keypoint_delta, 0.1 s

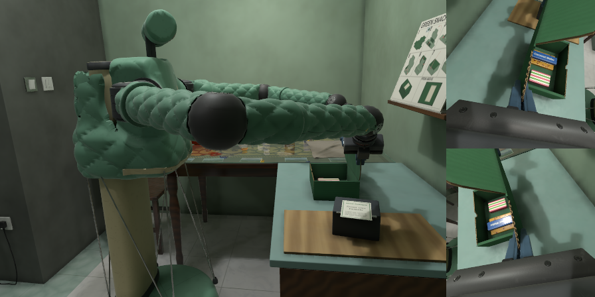R 446 304 1005, 22 75 62, 95 -2 -31, 2. L 504 306 1288, -3 75 -66, -100 2 8, 2. Base. Camera 463, -1 23 97, 100 6 0

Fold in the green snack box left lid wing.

R483501509528498492517498490 L480500499531500498522500505 B500500500
